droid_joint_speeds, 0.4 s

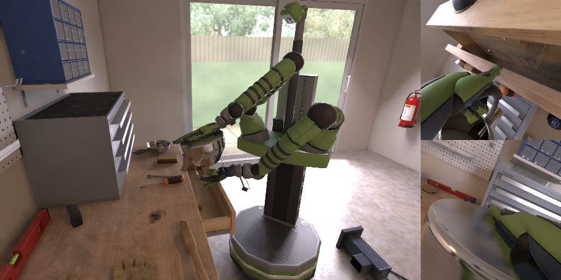R joints -79 64 -82 132 -24 1 95, 574 -233 147, 29 -9 -95, 61 -74 26, 31, tips 63 122 85, 27 162 112, 4 174 119. L joints -4 71 18 111 131 58 41, 603 -204 67, 81 -53 26, 41 82 39, 0, tips 80 -110 90, 22 -37 67, 5 -39 62. Torso joints 509. Camera 1409 325 584, -80 -49 -35, -53 85 1

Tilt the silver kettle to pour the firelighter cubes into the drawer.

[-0.03, 0.01, 0.02, -0.01, 0.01, 0.03, 0.01, 0.74, 0.002, 0.000, 0.000, 0.000, 0.000, 0.000, 0.000, 0.000, 0.000, 0.02, -0.02, -0.02, 0.03, -0.03, 0.01, 0.01, 1.00, 0.000, 0.000, 0.000, 0.000, 0.000, 0.000, 0.000, 0.000, 0.000, 0.001]
